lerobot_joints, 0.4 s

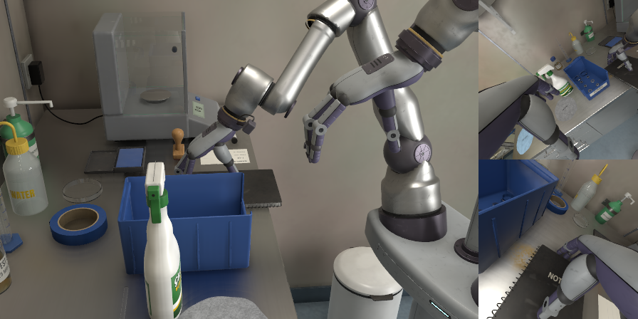R joints 2 12 126 -69 26 74, 486 -320 27, -10 9 -99, 93 -34 -13, 106, tips 16 -12 136, 28 115 137, 6 116 138, -18 116 134. L joints -48 6 93 -31 63 31, 407 66 298, 0 0 -100, -93 36 0, 106, tips 17 12 136, 28 -115 137, 5 -116 138, -18 -116 134. Camera 840 607 643, -36 -80 -48, -91 41 1
{"right_j1.pos": 1.7, "right_j2.pos": 12.3, "right_j3.pos": 125.5, "right_j4.pos": -69.2, "right_j5.pos": 25.8, "right_j6.pos": 74.4, "right_grip.pos": 100, "right_thumb_x.pos": 16.4, "right_thumb_y.pos": -12.2, "right_thumb_z.pos": 135.7, "right_index_x.pos": 28.5, "right_index_y.pos": 115.4, "right_index_z.pos": 136.9, "right_middle_x.pos": 5.5, "right_middle_y.pos": 116.3, "right_middle_z.pos": 137.6, "right_ring_x.pos": -17.7, "right_ring_y.pos": 116.5, "right_ring_z.pos": 133.7, "left_j1.pos": -48.1, "left_j2.pos": 6.2, "left_j3.pos": 93.1, "left_j4.pos": -31.1, "left_j5.pos": 63.1, "left_j6.pos": 30.5, "left_grip.pos": 100, "left_thumb_x.pos": 16.5, "left_thumb_y.pos": 12.1, "left_thumb_z.pos": 135.8, "left_index_x.pos": 28.4, "left_index_y.pos": -114.9, "left_index_z.pos": 137.3, "left_middle_x.pos": 5.5, "left_middle_y.pos": -115.6, "left_middle_z.pos": 137.8, "left_ring_x.pos": -17.6, "left_ring_y.pos": -116.0, "left_ring_z.pos": 133.8}

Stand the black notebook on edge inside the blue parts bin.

{"right_j1.pos": 0.7, "right_j2.pos": 7.4, "right_j3.pos": 133.3, "right_j4.pos": -73.7, "right_j5.pos": 25.5, "right_j6.pos": 80.4, "right_grip.pos": 100, "right_thumb_x.pos": 16.4, "right_thumb_y.pos": -12.1, "right_thumb_z.pos": 135.7, "right_index_x.pos": 28.4, "right_index_y.pos": 114.7, "right_index_z.pos": 137.3, "right_middle_x.pos": 5.5, "right_middle_y.pos": 115.7, "right_middle_z.pos": 137.9, "right_ring_x.pos": -17.6, "right_ring_y.pos": 115.8, "right_ring_z.pos": 133.9, "left_j1.pos": -48.1, "left_j2.pos": 6.2, "left_j3.pos": 93.1, "left_j4.pos": -31.2, "left_j5.pos": 63.1, "left_j6.pos": 30.6, "left_grip.pos": 100, "left_thumb_x.pos": 16.5, "left_thumb_y.pos": 12.1, "left_thumb_z.pos": 135.8, "left_index_x.pos": 28.4, "left_index_y.pos": -114.9, "left_index_z.pos": 137.3, "left_middle_x.pos": 5.5, "left_middle_y.pos": -115.6, "left_middle_z.pos": 137.8, "left_ring_x.pos": -17.6, "left_ring_y.pos": -116.0, "left_ring_z.pos": 133.8}
